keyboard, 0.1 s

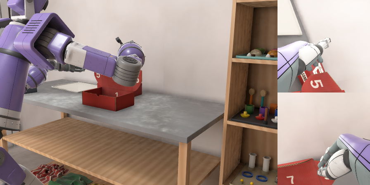R -44 165 1532, -37 60 70, 76 -23 60, 0, tips 15 39 125, 21 52 124, 4 50 126, -12 50 122. L -335 205 1771, 100 -8 5, 2 -32 -95, 0, tips 65 -96 80, 23 -80 105, 5 -84 111, -13 -78 106. Base. Camera 433, 0 21 98, 100 -1 0

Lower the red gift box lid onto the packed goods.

R> d7 f4 s1 i3 e2 j5
